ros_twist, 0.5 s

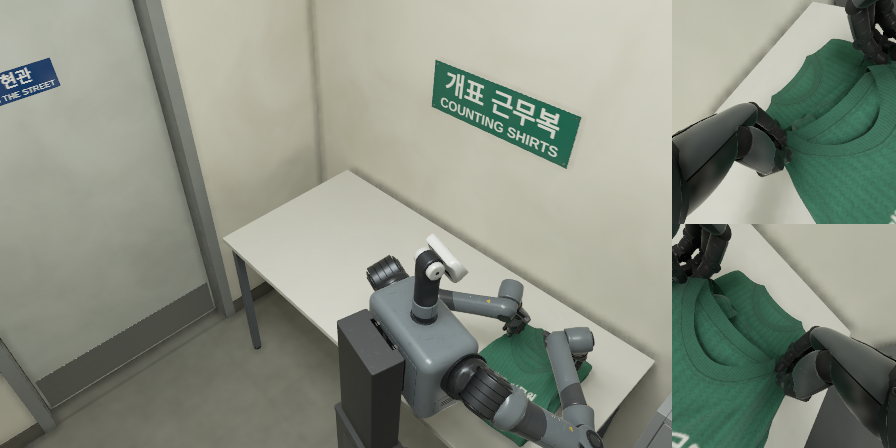R 544 -109 107, -30 -11 -95, 88 35 -32, 0, tips 18 44 121, 25 59 125, 6 58 124, -13 53 121. L 503 87 106, -33 -2 -94, -94 -8 33, 0, tips 17 -43 121, 24 -57 125, 6 -55 124, -13 -50 121. Base. Camera -532 -728 1668, 33 68 -65, 89 -46 -4

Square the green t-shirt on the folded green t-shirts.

right_twist: {linear: {x: 0.012, y: 0.004, z: 0.038}, angular: {x: 0.00, y: 0.00, z: -0.02}}
right_gripper: {position: 0.000}
right_thumb: {thumb_x: 0.000, thumb_y: 0.000, thumb_z: 0.000}
right_index: {index_x: 0.000, index_y: 0.000, index_z: 0.000}
right_middle: {middle_x: 0.000, middle_y: 0.000, middle_z: 0.000}
right_ring: {ring_x: 0.000, ring_y: 0.000, ring_z: 0.000}
left_twist: {linear: {x: 0.010, y: 0.003, z: 0.041}, angular: {x: -0.01, y: -0.03, z: 0.00}}
left_gripper: {position: 0.000}
left_thumb: {thumb_x: 0.000, thumb_y: 0.000, thumb_z: 0.000}
left_index: {index_x: 0.000, index_y: 0.000, index_z: 0.000}
left_middle: {middle_x: 0.000, middle_y: 0.000, middle_z: 0.000}
left_ring: {ring_x: 0.000, ring_y: 0.000, ring_z: 0.000}
cmd_vel: {linear: {x: 0.000, y: 0.000}, angular: {z: 0.000}}
